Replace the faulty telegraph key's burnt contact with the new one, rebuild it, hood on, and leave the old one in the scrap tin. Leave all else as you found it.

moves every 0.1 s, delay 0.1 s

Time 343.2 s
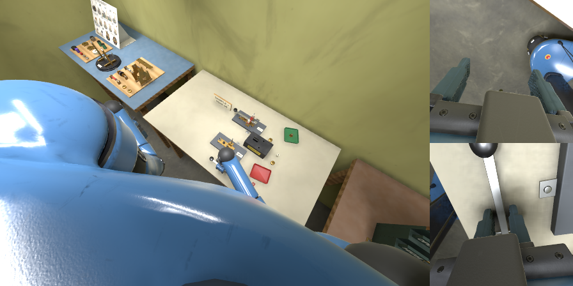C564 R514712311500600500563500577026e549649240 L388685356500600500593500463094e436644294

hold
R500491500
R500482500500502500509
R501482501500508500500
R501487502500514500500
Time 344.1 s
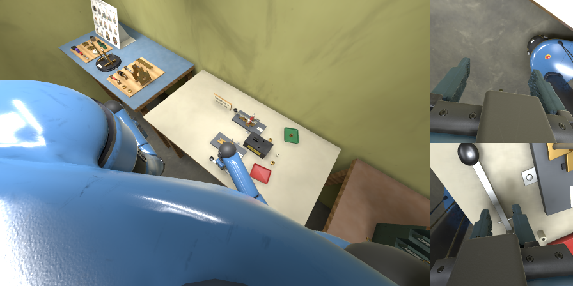C564 R514702314500600500581500559035e549649242 L388685356500600500593500463094e436644294

R505484517500518500500
R505484518500518500500
R505485519500519500500
R505485520500519500500
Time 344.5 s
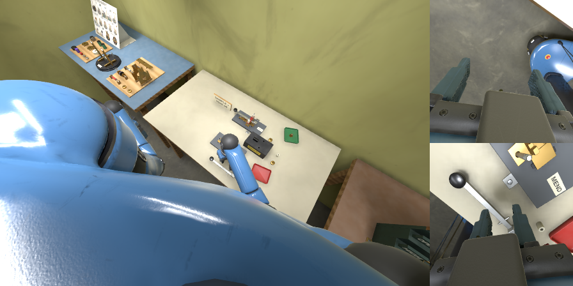C564 R516695321500600500594500533035e547647248 L388685356500600500593500463094e436644294

R505486521500518500500
R506487521500518500500
R506488521500519500500
R506490520500519500500
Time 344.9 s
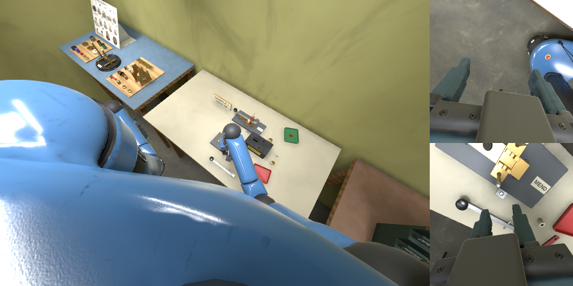C564 R519689330500600500600500504035e545645256 L388685356500600500593500463094e436644294

R505491519500518500500
R505493518500518500500
R504496516500518500500
R503498515500518500500
